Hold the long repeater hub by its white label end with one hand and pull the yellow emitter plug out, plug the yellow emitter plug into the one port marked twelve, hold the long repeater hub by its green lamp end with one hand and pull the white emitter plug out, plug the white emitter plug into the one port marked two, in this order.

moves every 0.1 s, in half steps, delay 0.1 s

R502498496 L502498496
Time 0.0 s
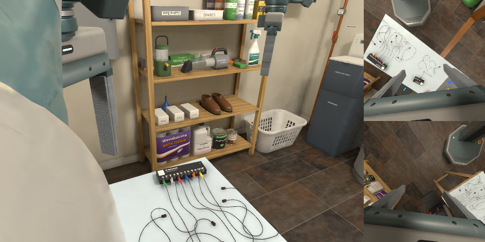C526 R572550443500600500467500406128e656478426 L469552307500600500467500406128e502519236

hold
R499498498501500502500
R498498501501500504500
R494500505502500509500
R490502507503500513500 L502498499
R487504510505500516500
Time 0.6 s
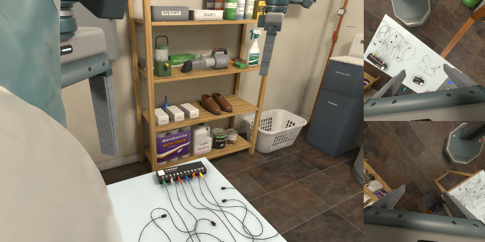C526 R571550444496600501467499406128e658480426 L469552306500600500467500406128e502519236

R481506512506500521500e520520507
R476506511507500525500e524524509
R470504513507500530500e530530510
R461502512505498534500e533538513
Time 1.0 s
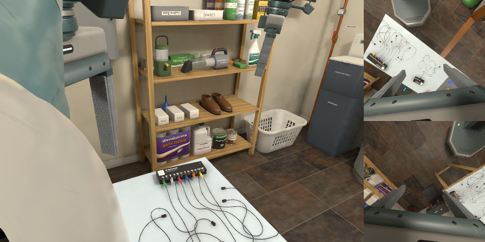C526 R567552446484599504467498406128e663484428 L469552307500600500467500406128e502519236

R456500511506498538500e534546515
R449496509507496542500e537554515
R441488502508496547500e539560515
R434480495508494550500e535566516
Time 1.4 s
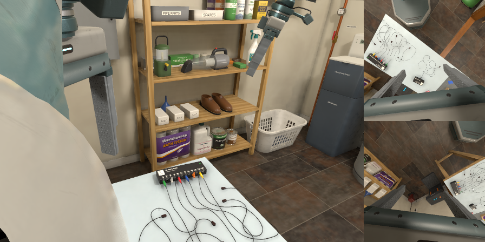C526 R559552449462592507470495405128e669492430 L469552307500600500467500406128e502519236

R427470487507492555500e533576517 L502498496
R420460478506490561500e531582517
R416448469506488564500e525588516
R414430460508486567500e521586514
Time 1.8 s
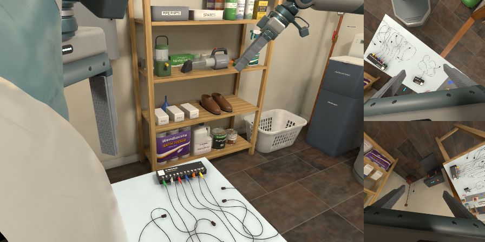C526 R546547446435576508477490403128e675504432 L469552307500600500467500406128e502519236

R422414461514486565500e511576512
R435396471526486561500e508552507
R451384482537488555500e511528502
R465376487546488553500e513510497
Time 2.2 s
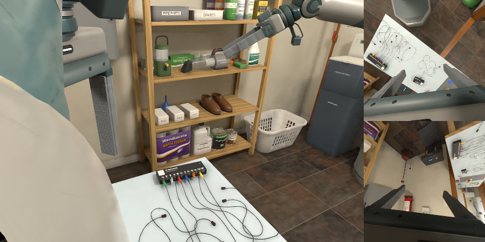C526 R535534442415552508486493401128e677513434 L469552307500600500467500406128e502519236

R476378488553486550500e516500495
R484392492562484546500e516500495
R490414493570482539500e515504496
R491438492573480537500
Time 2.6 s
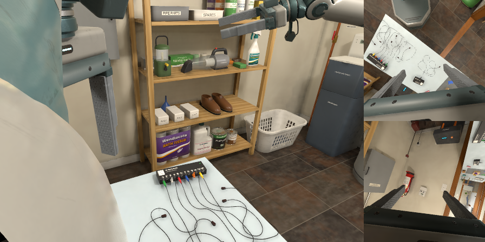C526 R531514441403521513493526404128e680513432 L469552306500600500467500406128e502519236

R489456483569478535500
R485472471563476533500
R480484457557476532500
R477494440556472530500
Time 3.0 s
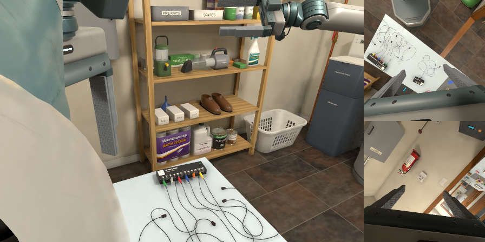C526 R528509438400499504497559419128e680518433 L469552307500600500467500406128e502519236

R472504421557470529500
R470516402558466526500
R471528386558462524500
R474538374561460521500
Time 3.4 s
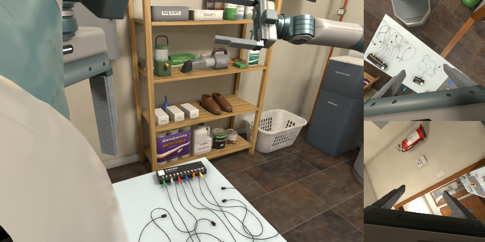C526 R523510425402486483498581442128e674529436 L469552307500600500467500406128e502519236

R476552363563456517500e435546514
R478566356564456514500e431538512
R482576355567454512500e426526511
R488588356567452509500e424520510
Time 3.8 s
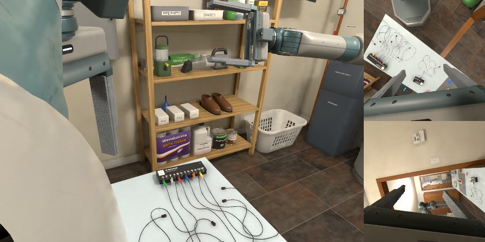C526 R519520403411489456501597474128e663536438 L469552307500600500467500406128e502519236

R493598362569452508500e420514508
R500608372569452505500e419504506
R505616385570454502500
R509622400571454501500
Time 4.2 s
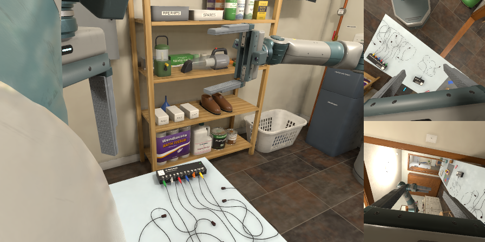C526 R518537381426507433499599513128e652537439 L469552307500600500467500406128e502519236

R511624419572456498500e423486501
R513626437573458497500e423482498
R514624459572462495500e428472497
R516620478571464494500e432470497
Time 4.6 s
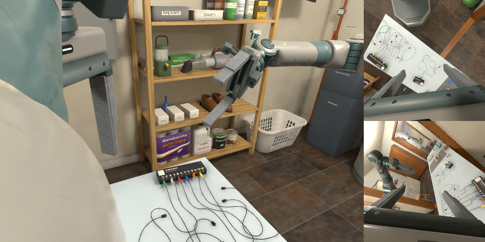C526 R519558370444537426492587549128e640535439 L469552307500600500467500406128e502519236

R516612498570466492500e432468494
R515602513568468493500e438468494
R512592529567472492500e440464490
R512582542564474491500e448464492
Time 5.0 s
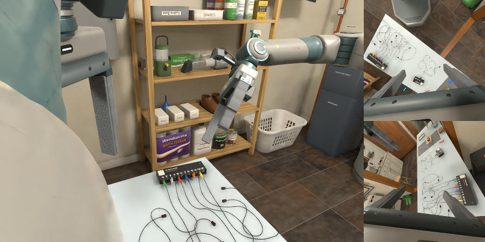C526 R521574370457562434484566573128e633531438 L469552307500600500467500406128e502519236

R509570551561478491500e450464490
R508558560558480494500e454464490
R504546562555484493500e456462488
R504536565551486494500e462466489
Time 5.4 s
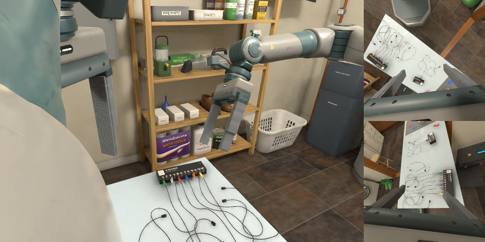C526 R522585379467583454476540589128e626525437 L469552307500600500467500406128e502519236

R503526563546488495500e463464488
R502518562542490496500
R501512557538492494500
R500506550534494495500
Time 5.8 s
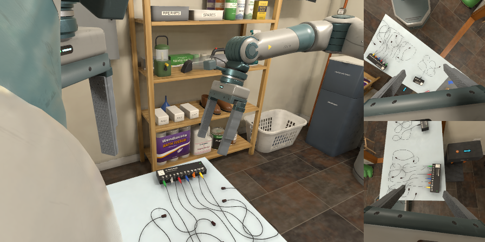C526 R523591391473593477470515594128e621519436 L469552307500600500467500406128e502519236

R500502543528494497500
R501500534523496497500e482484493
R502498526516496498500e485484494
R501498517512498499500
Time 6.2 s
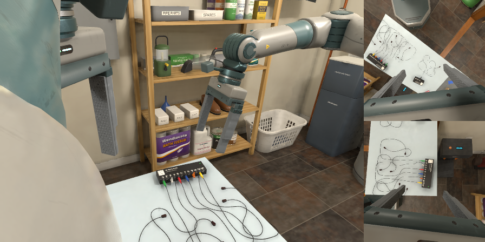C526 R523591397475596488467503595128e619517435 L469552307500600500467500406128e502519236

hold
hold
hold
hold
R502496496
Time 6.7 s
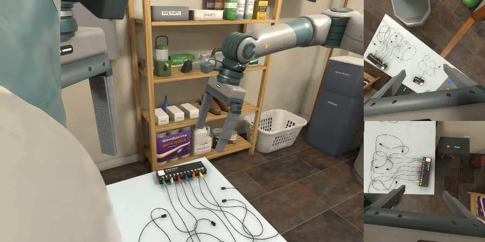C526 R522591399476597491467500594128e618515434 L469552307500600500467500406128e502519236

hold
R502496496
R504494495
R504494495
hold
R502496496
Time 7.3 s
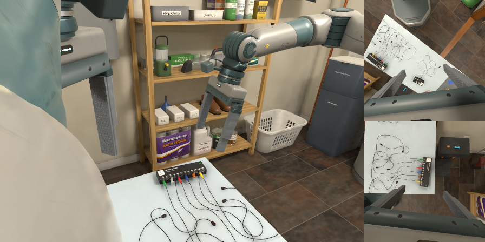C526 R523591398476597491467500594128e618515434 L469552307500600500467500406128e502519236

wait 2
R500498497500500500460
R500498497500500500460
R500498497500500500460
R503498498500500500478
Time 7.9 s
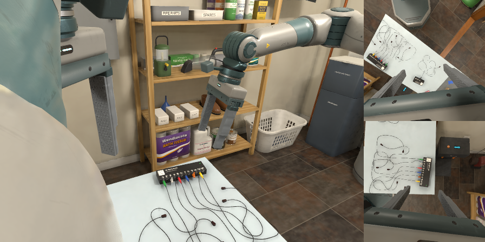C526 R523591398476597491467500594088e618515434 L469552307500600500467500406128e502519236

hold
hold
hold
R500496497
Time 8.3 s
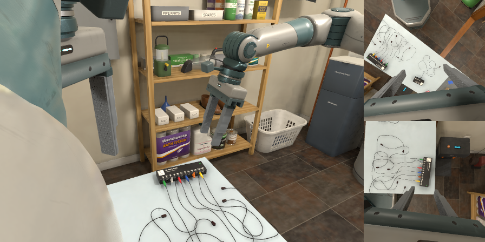C526 R523591398476597491467500594066e618515434 L469552307500600500467500406128e502519236

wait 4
R502498499
hold
hold
R498514497
R496530495
R492548493
R491558492
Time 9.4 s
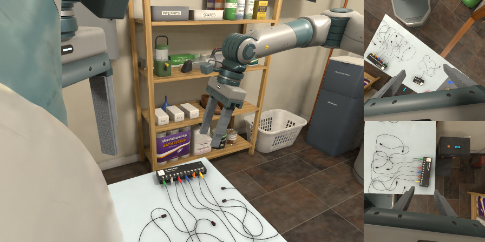C526 R522593398476597491467500594066e618516434 L469552307500600500467500406128e502519236

R491566492
R488566491
R488568491e468522491
R486566491e468526491
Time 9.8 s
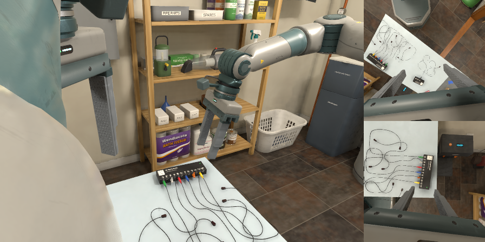C526 R520604397476597491467500594066e613521434 L469552307500600500467500406128e502519236

R487558493e471524492
R490548493e474524492
R494532495
R496522495
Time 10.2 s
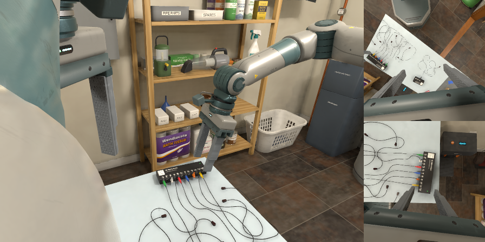C526 R518614396476597491467501594066e610524433 L469552307500600500467500406128e502519236

hold
hold
hold
hold
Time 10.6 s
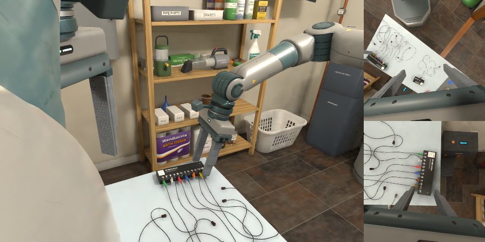C526 R517616396476597491467500594066e609525433 L469552307500600500467500406128e502519236

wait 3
R502498499500500500460 L503498498500500500460
R502498499500500500460 L503498498500500500460
R502498499501500502460 L503498498500500500460
R500498497500500500490 L502498496500500500468
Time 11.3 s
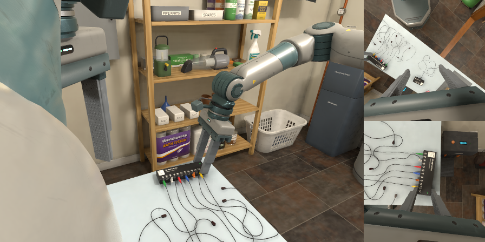C526 R517616396476597491467500594044e609525433 L469552307500600500467500406088e502519236

R500498497500500500490
R500498497500500500490
L504498509505496496500
L514500532511488492500e504494515
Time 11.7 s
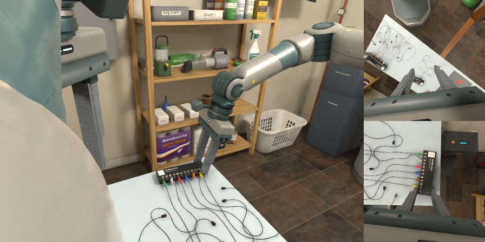C526 R517616396476597491467500594044e609525433 L469552307501600500468500405066e502519236

R503492498 L527502565519478483500e507488522
R503482498 L538506597526468475500e509476531
R502462496501498502500 L548512622535458466500e508492537
R499440496504496505500 L554520640538452458500e508522550
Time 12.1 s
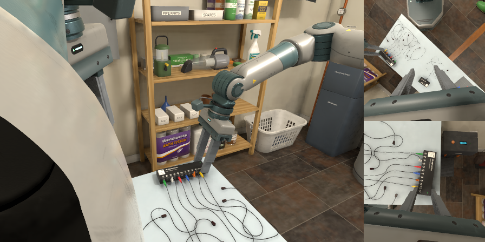C526 R518614396476597491467500594044e610524433 L474553321512598513483515403066e503516240

R500424493507490512500 L556534646540448450500e506558558
R499412488510480523500 L556548646539448442500e506582558
R498418484513470533500 L554562640537448439500e510610553
R495436481513464537500 L552578631534450436500
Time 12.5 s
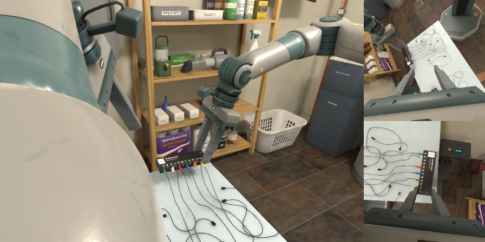C526 R517602395466594493459491591044e615520434 L483560344532586539519534408066e504527248

R494460482512462539500 L546586616530456437500
R492478483511464537500 L537588595525464441500
R492490486509470531500e538516511 L528578569520472450500
R495496486507476525500e525512506 L520566545515478461500
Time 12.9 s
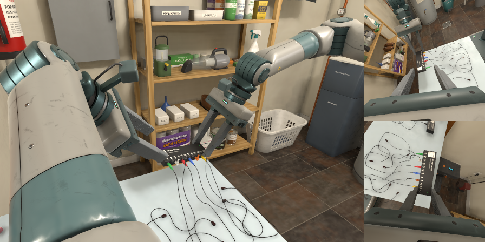C526 R516597393450586491445476580044e624522437 L489574361547566558549535420066e507546254

R497498490503482518500 L513548527511486472500
R498500491501488512500 L508532514507490482500
R499500496500492507500 L505518506
L504508502502498496500
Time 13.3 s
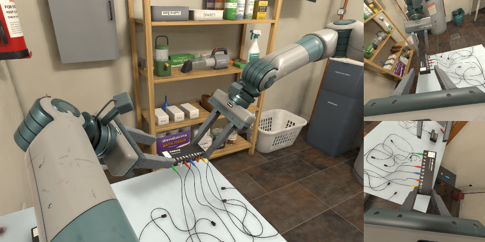C526 R515598392444582488441470575044e627523437 L491580365551557564559531425066e509552255

hold
hold
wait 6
L505494494
hold
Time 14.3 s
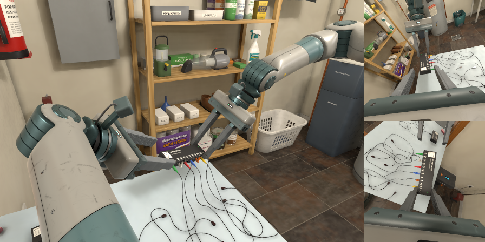C526 R515598392443582488440470574044e627524437 L491581366552556565559531426066e509554256

hold
hold
hold
L509506506
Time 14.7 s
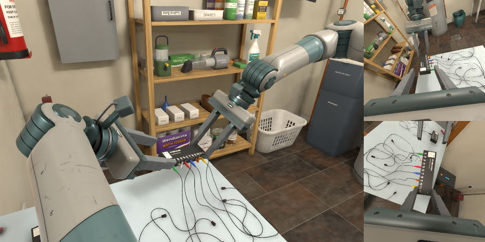C526 R515598392443582488440470574044e627524437 L491581365552556565559531426066e509554255

L517514515
L527524525
L531528531
L529528531
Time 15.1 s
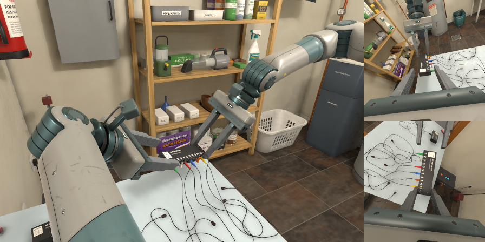C526 R515598392443582488440470574044e627524437 L493584368552556565559531426066e510555257

L525522526
L519516518
L514510512
hold
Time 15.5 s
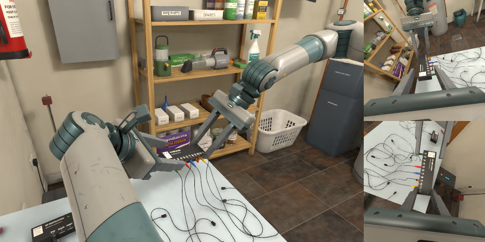C526 R515598392443582488440470574044e627523437 L497588373552556565559531426066e512558260

hold
L503498498
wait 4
L500498497
L500498497502498499500
hold
